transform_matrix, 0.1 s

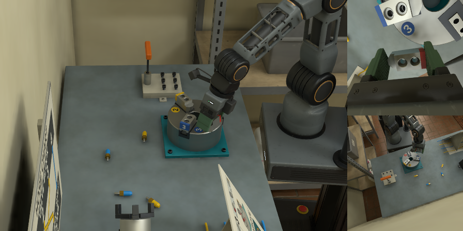R 372 203 135, 23 5 -97, -50 -85 -16, 63. Base. Camera 469 1470 1162, 0 -78 -63, -100 -4 5
matrix: 0.837 -0.498 0.227 0.372 -0.520 -0.853 0.046 0.203 0.171 -0.157 -0.973 0.135; gripper: 0.063
base: 0.000 0.000 0.000

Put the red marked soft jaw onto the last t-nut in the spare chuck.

matrix: 0.667 -0.718 0.202 0.368 -0.726 -0.686 -0.043 0.176 0.169 -0.118 -0.978 0.135; gripper: 0.053
